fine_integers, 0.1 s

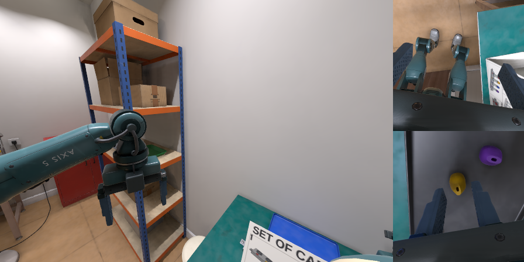R 65 -722 48, 1 0 -100, -71 -71 -1, 33. L 415 -43 372, 0 0 -100, 0 -100 0, 110. Base. Camera 112 -44 633, 86 -45 -24, -47 -88 0
6510,-72169,4824,-28995,12006,-122,3319,41453,-4316,37181,31413,19,13,11000,0,0,0

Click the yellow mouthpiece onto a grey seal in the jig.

6614,-71983,2881,-28997,11997,-111,3319,41459,-4331,37175,31415,13,11,11000,-6,2,-1
